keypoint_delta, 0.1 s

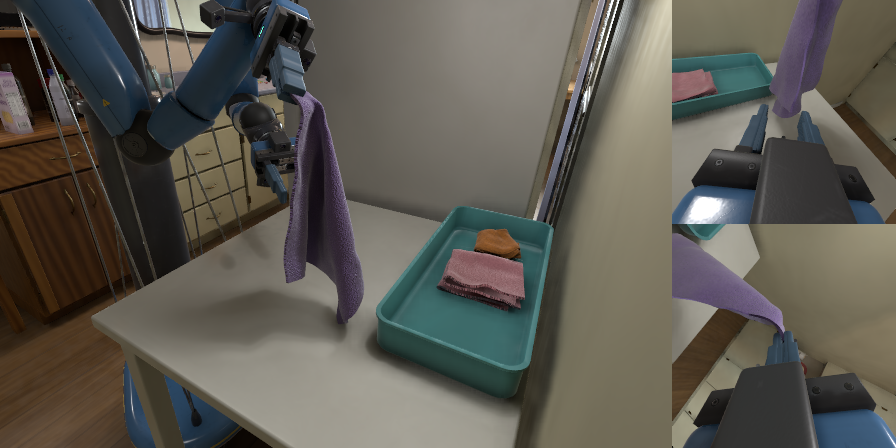R -55 58 479, 21 50 -84, 50 -79 -34, 3. L -68 241 607, 42 37 -83, -89 1 -45, 44. Base. Camera 1218, 0 45 89, 100 0 0

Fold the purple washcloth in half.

R500500500502496498497503501 L476508475531497507522497522 B500500500
